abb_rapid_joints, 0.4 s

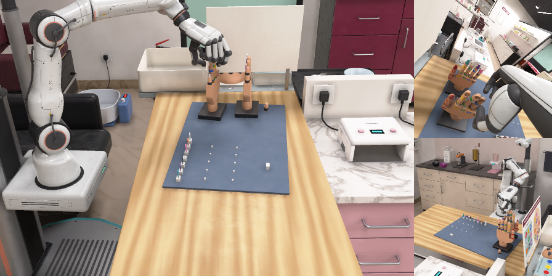R joints -38 4 87 -60 77 43, 598 267 206, 11 -3 -99, 95 -30 11, 24, tips 24 34 154, 24 95 156, 9 62 104, -14 57 92, -31 56 82. Torso joints 303. Base. Camera 714 -1308 823, -8 86 -50, 100 8 -2
MoveAbsJ [-37.9,4.4,87.2,-60.3,77.4,43.0], vmax, fine, tool0;
g_MoveTo 23.6;
Set_thumb [24.0,33.5,154.4];
Set_index [24.1,94.8,156.2];
Set_middle [9.2,62.0,104.4];
Set_ring [-13.8,57.2,91.7];
Set_little [-30.9,56.3,81.7];
Set_torso [302.9];
Set_base [0.0,0.0,0.0];

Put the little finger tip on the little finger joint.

MoveAbsJ [-37.7,4.3,85.8,-60.0,78.3,41.1], vmax, fine, tool0;
g_MoveTo 19.2;
Set_thumb [24.0,38.1,154.4];
Set_index [24.2,94.7,156.1];
Set_middle [9.2,62.0,105.3];
Set_ring [-13.8,56.9,93.4];
Set_little [-30.3,55.3,84.7];
Set_base [0.1,0.1,0.0];
